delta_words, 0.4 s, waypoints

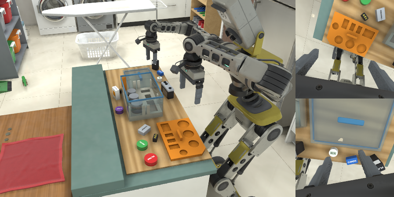R 11 730 1481, 0 100 0, -56 0 83, 58. L 157 588 895, 0 100 0, -37 0 93, 110. Base. Camera 871, -1 56 83, 100 2 0

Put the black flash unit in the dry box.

R right 27 down 36 away 126 ccw 17 L right 0 B500500500
